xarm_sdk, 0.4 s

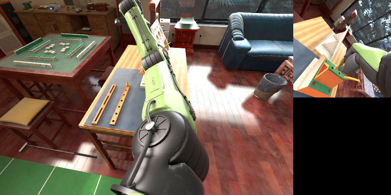R 321 -778 292, -33 -8 -94, 14 -99 4, 0, tips 15 36 124, 17 54 126, 6 43 68, -10 41 61. Base. Head -70 46. Camera 63 -76 599, 24 -65 -72, -94 -34 -1
arm.set_servo_cartesian([321.2, -778.3, 291.5, 177.8, 19.6, 7.5])
arm.set_gripper_position(0)
arm.move_thumb(15.2, 36.4, 124.0)
arm.move_index(16.6, 54.3, 126.2)
arm.move_middle(6.5, 43.5, 67.8)
arm.move_ring(-9.8, 41.2, 60.5)
base.move(0.0, 0.0, 0.0)
head.move(-70.0, 46.1)

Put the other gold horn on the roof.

arm.set_servo_cartesian([322.4, -779.6, 287.0, 177.6, 19.8, 7.4])
arm.move_thumb(15.9, 42.0, 122.3)
arm.move_index(17.4, 47.8, 123.5)
arm.move_middle(6.5, 43.5, 67.6)
arm.move_ring(-9.8, 40.5, 61.2)
head.move(-69.9, 46.1)
